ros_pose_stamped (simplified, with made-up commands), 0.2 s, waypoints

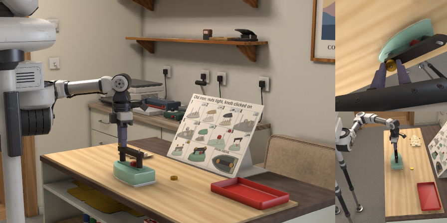R 627 118 137, -1 -1 -100, -25 -97 1, 25. Base. Camera -355 -1483 580, 59 79 -17, 80 -60 0
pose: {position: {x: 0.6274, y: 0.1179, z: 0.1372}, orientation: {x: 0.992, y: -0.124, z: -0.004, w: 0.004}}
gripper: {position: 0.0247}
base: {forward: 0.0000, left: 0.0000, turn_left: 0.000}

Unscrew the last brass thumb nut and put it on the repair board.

pose: {position: {x: 0.6275, y: 0.1186, z: 0.1375}, orientation: {x: 0.993, y: -0.122, z: -0.004, w: 0.003}}
gripper: {position: 0.0162}
base: {forward: -0.0002, left: 0.0003, turn_left: 0.000}
